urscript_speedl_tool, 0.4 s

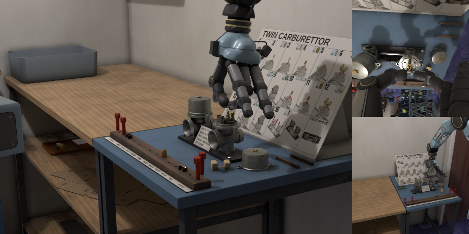R 115 312 1346, -13 99 -7, 45 0 -89, 13, tips 0 -19 158, 30 120 161, 0 17 160, -30 125 157. Base. Camera 1232, -1 24 97, 100 3 0

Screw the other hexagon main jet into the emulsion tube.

speedl(in_tool([-0.116, -0.018, 0.037, -0.06, 0.12, -0.52]), a=5)
rq_move(226)
set_thumb([0.000, -0.005, 0.000])
set_index([0.000, -0.005, 0.004])
set_middle([0.000, 0.005, 0.000])
set_ring([0.000, 0.000, 0.000])
set_base([0.000, 0.000, 0.000])
